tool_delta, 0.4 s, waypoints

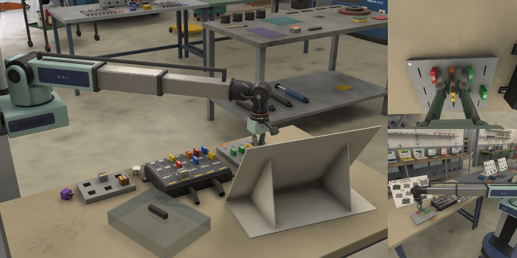R 219 771 1457, 0 100 0, -88 0 -47, 8. Base. Camera 812, -1 42 91, 100 2 0

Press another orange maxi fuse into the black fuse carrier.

R497526456500500500492 B500500500
